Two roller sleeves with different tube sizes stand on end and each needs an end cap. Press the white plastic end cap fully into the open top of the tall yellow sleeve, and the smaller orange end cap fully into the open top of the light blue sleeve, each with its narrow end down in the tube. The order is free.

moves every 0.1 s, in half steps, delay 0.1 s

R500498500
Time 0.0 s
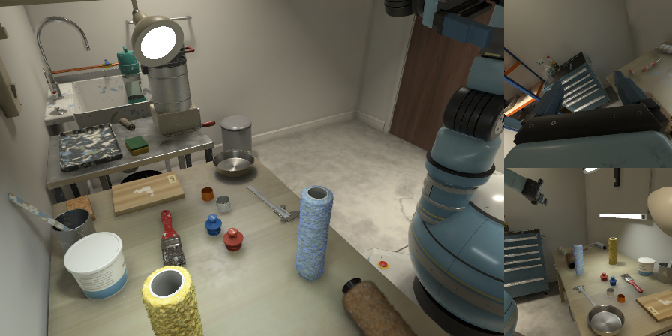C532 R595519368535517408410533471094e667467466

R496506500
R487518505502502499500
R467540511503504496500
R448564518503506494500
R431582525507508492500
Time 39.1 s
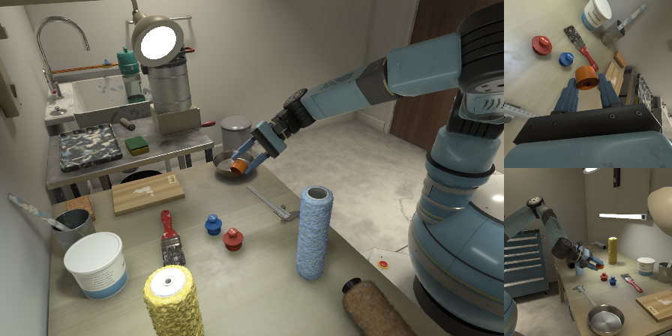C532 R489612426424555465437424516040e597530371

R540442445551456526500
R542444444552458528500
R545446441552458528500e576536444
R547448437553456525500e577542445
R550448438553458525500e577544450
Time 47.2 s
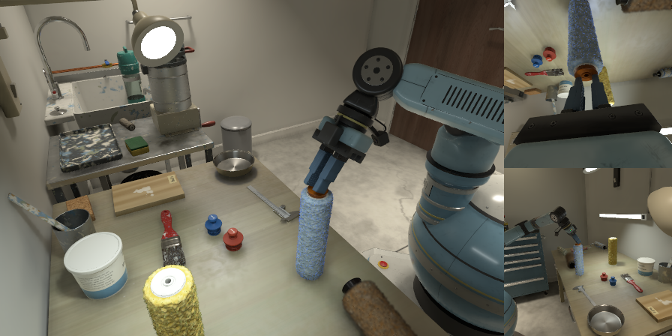C532 R528593371454585474550500413018e651567337

R500524500e499514498
R500522500e499512498
R500526500e499514498
R500530500e498516497
hold
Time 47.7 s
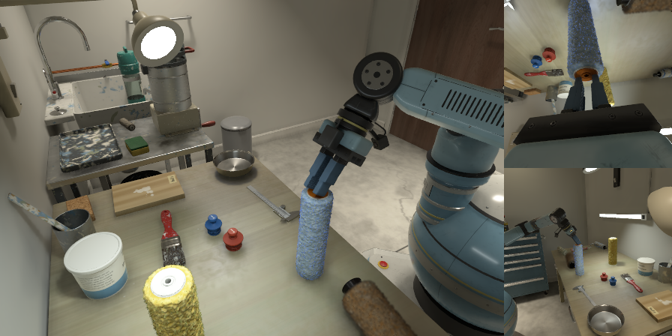C532 R528594371453584473550500413018e651568336

hold
R497510499503500496540
R499488498503500496540
R500464500500500500540e499482503
R506440503497500506540e507478505
R518430511489500518540e529478502
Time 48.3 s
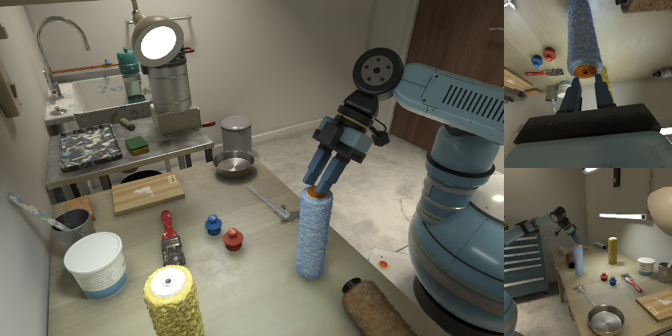C532 R528591371453584473550500413032e651566337

R527428515483500528540e547484501
R524448514485500527540
R516472507490500519535
R507488505
hold
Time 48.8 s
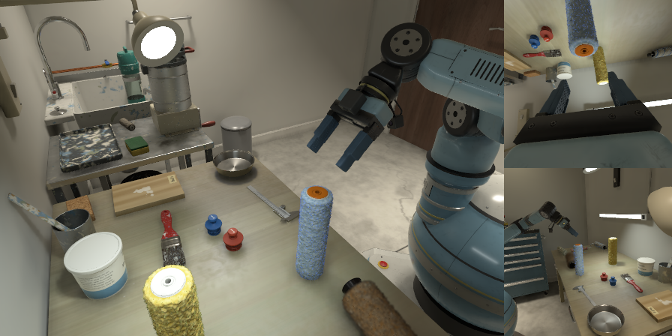C532 R533577374439571465550500413077e660563337

R500498500
hold
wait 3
R499500498
hold
hold
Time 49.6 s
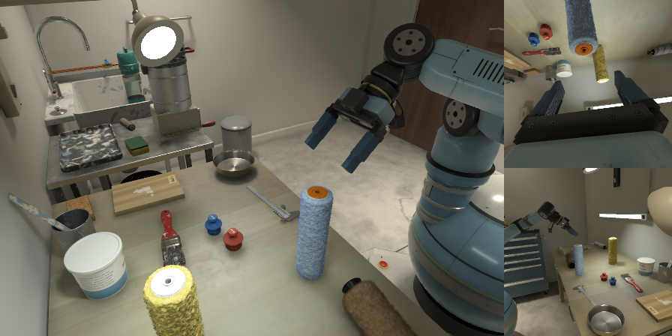C532 R533577374438570465550500413094e660563337

R501498502498500501500
hold
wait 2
R502496499
hold
hold
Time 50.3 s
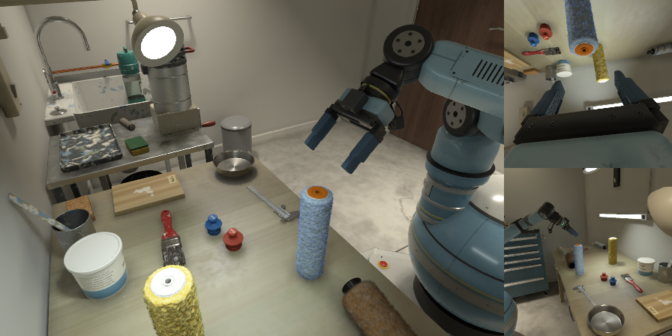C532 R533577374438570464550500413094e660563337

R500498500
hold
hold
hold
hold
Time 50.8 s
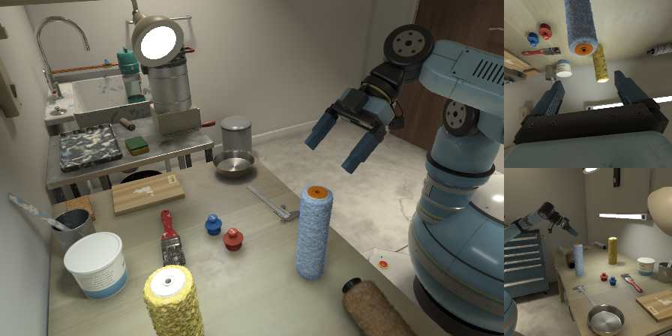C532 R533577374438570464550500413094e660563337

hold
hold
hold
hold
hold
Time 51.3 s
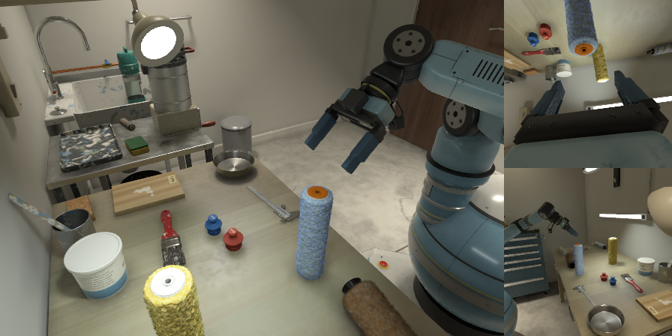C532 R533577374438570464550500413094e660563337

done
